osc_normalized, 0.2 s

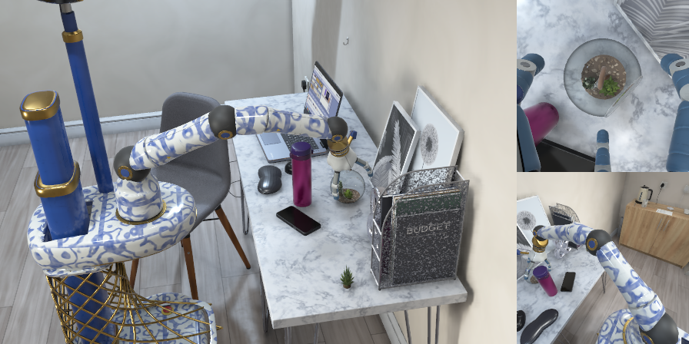R 722 -3 99, 24 35 -90, 37 -89 -25, 138, tips 0 -77 146, 66 38 147, -67 38 147. Camera 267 -1671 1180, 9 85 -52, 99 -14 -6

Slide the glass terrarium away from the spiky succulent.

[0.028, 0.048, -0.138, -0.001, 0.007, 0.003, -0.94, 0.000, 0.000, 0.000, 0.000, 0.000, 0.000, 0.000, 0.000, 0.000]
